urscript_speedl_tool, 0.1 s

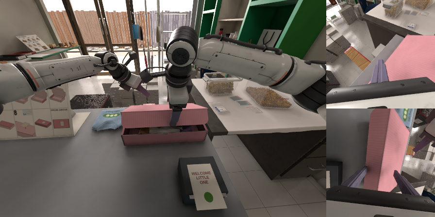R 33 280 371, -3 93 38, -7 -38 92, 100. L -86 303 545, 42 77 49, 76 0 -64, 0. Base. Head -6 36. Camera 1245, 0 59 81, 100 0 0

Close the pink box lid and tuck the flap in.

speedl(in_tool([0.000, 0.000, 0.000, 0.00, 0.00, 0.00]), a=5) # right
rq_move(55) # right
speedl(in_tool([0.014, 0.031, 0.063, -0.10, 0.03, 0.12]), a=5) # left
rq_move(247) # left
set_base([0.000, 0.000, 0.00])
set_head([0.00, 0.00])
